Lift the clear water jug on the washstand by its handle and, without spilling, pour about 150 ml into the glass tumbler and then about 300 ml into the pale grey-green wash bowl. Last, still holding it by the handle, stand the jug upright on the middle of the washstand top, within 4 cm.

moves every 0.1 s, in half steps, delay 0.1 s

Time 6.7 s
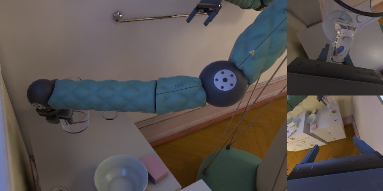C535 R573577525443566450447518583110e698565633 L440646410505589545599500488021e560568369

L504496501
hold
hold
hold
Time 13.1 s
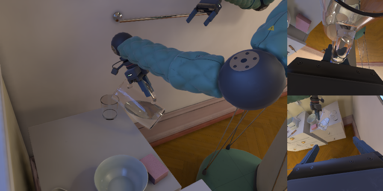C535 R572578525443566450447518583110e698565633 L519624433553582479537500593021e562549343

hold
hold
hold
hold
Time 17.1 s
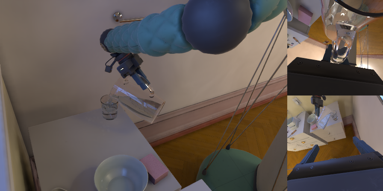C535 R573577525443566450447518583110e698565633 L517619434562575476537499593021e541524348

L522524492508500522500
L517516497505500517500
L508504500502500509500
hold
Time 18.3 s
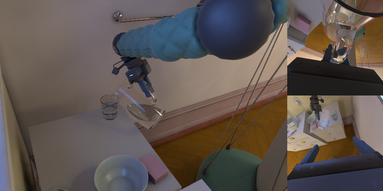C535 R572578525444566450447518583110e698565633 L520624433551584480537500593021e545523343

hold
hold
L502490502
hold
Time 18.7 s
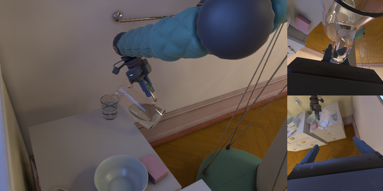C535 R572578525443566450447518583110e698565633 L520624433551584480537500593021e545523343

L502490498500498502500
L506490491500496502500
L512490480502492502500
L521488468501488504500
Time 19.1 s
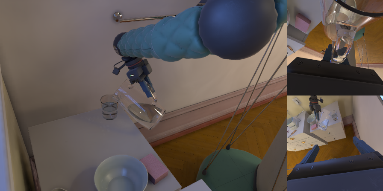C535 R572578525444566450447518583110e698565633 L521624432551584481535500594021e545523342

L528486453501482506500
L538484438500476508500
L542484425501470506500
L544480417499464504500
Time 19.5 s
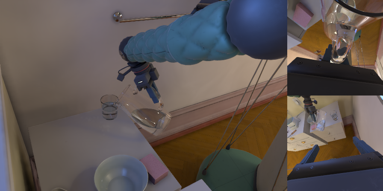C535 R573577525443566450447518583110e698565633 L528623419549587492518499598021e555514327

L545478411498462502500
L542476409498462500500
L537478410499464496500
L533478411498464491500
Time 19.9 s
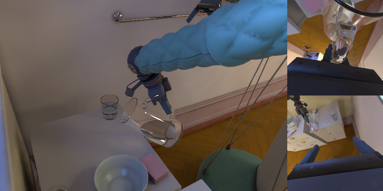C535 R573577525443566450447518583110e698565633 L537620401551586506490499600021e568500312

L530480414499466487500
L522484423501470488500
L518488432502474488500
L514492444500480490500
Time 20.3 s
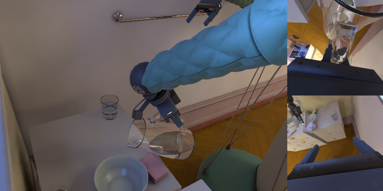C535 R573577525444566450447518583110e698565633 L542619386556581518470499595021e574492307

L511492459499486494500
L508492473501490496500
L505492485
L504492493
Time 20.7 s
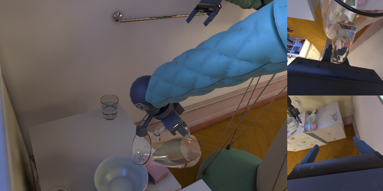C535 R572578525444566450447518583110e698565633 L544619378558577525460500592021e578487304

L500490498500500500500
hold
hold
hold
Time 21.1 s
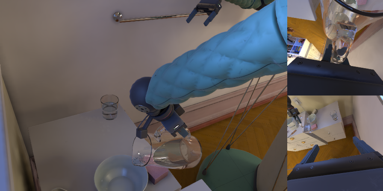C535 R572578525443566450447518583110e698565633 L544619378558577525460500592021e578487304

hold
hold
hold
hold
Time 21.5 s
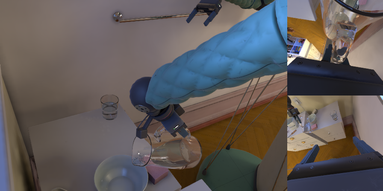C535 R572578525443566450447518583110e698565633 L544619377558577525460500592021e578487304

hold
hold
hold
hold
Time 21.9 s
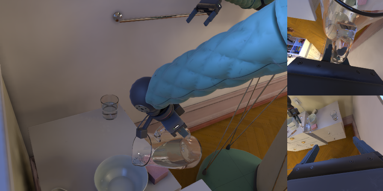C535 R572578525443566450447518583110e698565633 L544619378558577525460500592021e578487304

hold
hold
hold
hold
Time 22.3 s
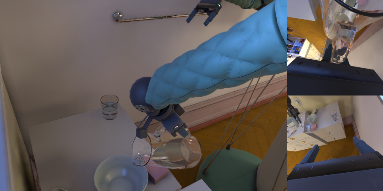C535 R572578525443566450447518583110e698565633 L544619378558577525460500592021e578487304

hold
hold
hold
hold
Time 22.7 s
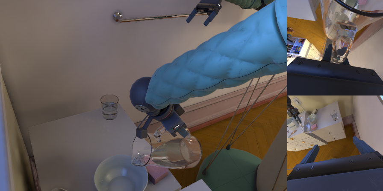C535 R572578525443566450447518583110e698565633 L544619378558577525460500592021e578487304

hold
hold
L496492497503500495500
L491492496505500487500
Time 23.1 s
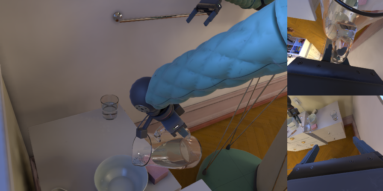C535 R572578525443566450447518583110e698565633 L544619377558577525460500592021e578487304

L485494495508500481500
L481492494510500480500
L479484492510500482500
L482474490506500483500
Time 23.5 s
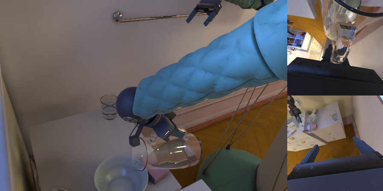C535 R572578525444566450447518583110e698565633 L540619376569565530460499592021e575492306

L487474493505500487500
L493480496504500491500
L496484497503500495500
L496486497503500496500
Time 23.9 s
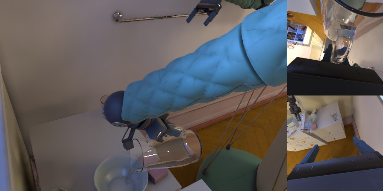C535 R573577525443566450447518583110e698565634 L537616375575558532460500592021e573495308

L498488498503500495500
L498488500501500494500
L498488500501500494500
L498486500503500496500
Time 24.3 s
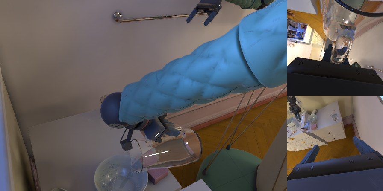C535 R572578525443566450447518583110e698565633 L536615374576556533460500592021e573496308

L498486500503500496500
L498488500501500496500
L498488500501500494500
L498488500503500495500
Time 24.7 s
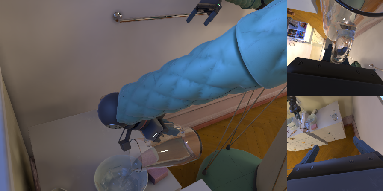C535 R573578525443566450447518583110e698565633 L536614374577554533460500592021e572496309

L496488497
L496488497503500496500
L498488498501500494500
L498488500501500494500
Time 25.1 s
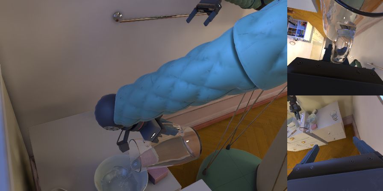C535 R572578525443566450447518583110e698565633 L535613374579551534460500592021e572498309

L498488500503500495500e485508511
L496486499
L496486499501500496500
L498488498501500494500
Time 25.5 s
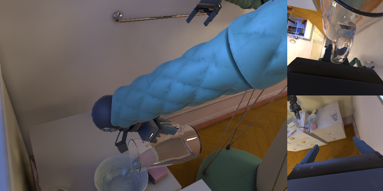C535 R572578525443566450447518583110e698565633 L534612373580549535460500592021e570497310

L498488500
L498488500503500495500
L496488499503500495500
L498490498503500495500
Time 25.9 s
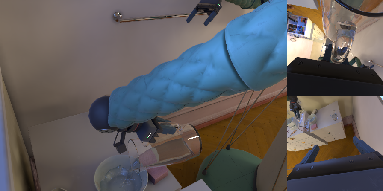C535 R572578525443566450447518583110e698565633 L533611373581546536460500592021e570498311

L498488498501500494500
L496488499501500494500
L496488499503500495500
L496488497503500495500
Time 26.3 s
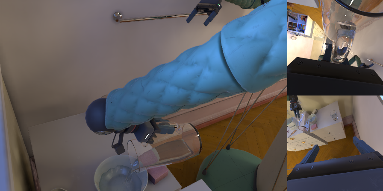C535 R572578525443566450447518583110e698565633 L532611372583543536460500592021e569499311

L496488497503500495500
L496488499503500495500
L504492503500500500500
L513500507496500507500
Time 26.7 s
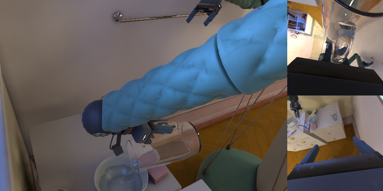C535 R572578525443566450447518583110e698565633 L531610372584540537460500592021e568501312

L525510509493500515500
L532518511492500519500
L534522513489500522500
L534524513489500524500
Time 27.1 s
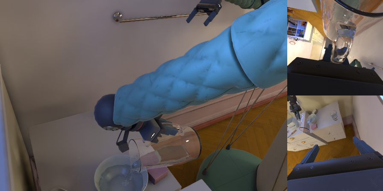C535 R573578525443566450447518583110e698565633 L535614374577554534460499592021e571497310

L528520512492500521500
L521512508493500515500
L511504504
L505496503500500502500
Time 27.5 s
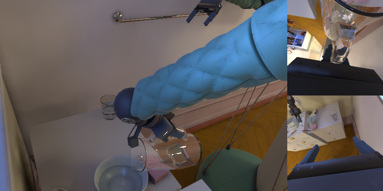C535 R573577525443566450447518583110e698565633 L540619376568567529460500592021e574493307

L502494502
hold
hold
hold
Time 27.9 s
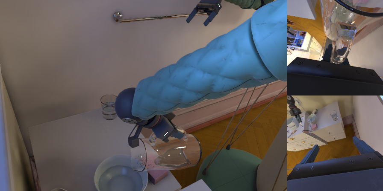C535 R572578525444566450447518583110e698565633 L540620376568567530460500592021e575492307

hold
hold
hold
hold
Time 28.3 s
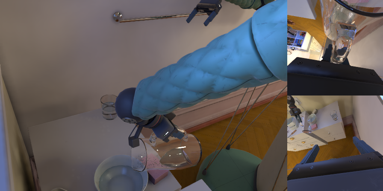C535 R573578525443566450447518583110e698565633 L540620376568567530460500592021e575492307

L502492500
hold
hold
hold
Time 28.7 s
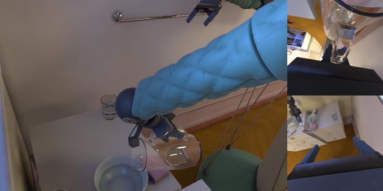C535 R572578525443566450447518583110e698565633 L540620376568567530460500592021e575492307

hold
hold
hold
hold
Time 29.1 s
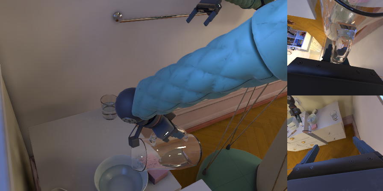C535 R572578525443566450447518583110e698565633 L540620376568567530460500592021e575492307

hold
hold
hold
hold
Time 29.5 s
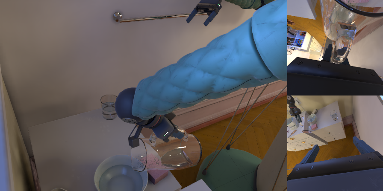C535 R572578525443566450447518583110e698565633 L540620376568567530460500592021e575492307

hold
hold
hold
hold
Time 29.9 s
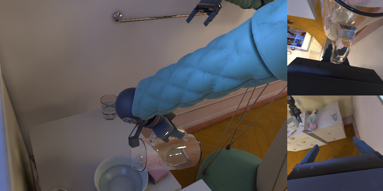C535 R572578525443566450447518583110e698565633 L540620376568567530460500592021e575492307

hold
hold
hold
hold
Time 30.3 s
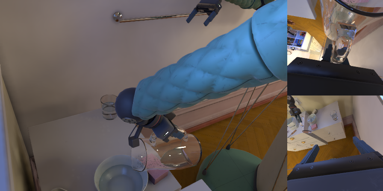C535 R572578525443566450447518583110e698565633 L540620376568567530460500592021e575492307

hold
hold
hold
hold
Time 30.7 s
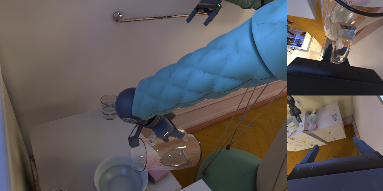C535 R572578525443566450447518583110e698565633 L540620376568567530460500592021e575492307

hold
hold
hold
hold
